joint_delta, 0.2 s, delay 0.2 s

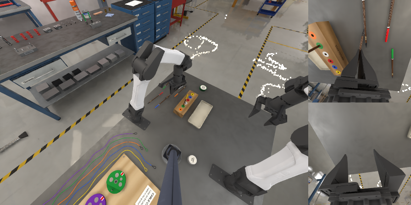R joints -1 26 74 82 88 2, 398 -295 115, -3 4 -100, 4 100 4, 75. L joints 16 18 99 64 79 -15, 340 198 54, -8 -18 -98, 50 84 -19, 5. Camera -103 40 632, 45 31 -84, 57 -82 0

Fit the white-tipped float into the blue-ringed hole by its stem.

L521451507444438428495
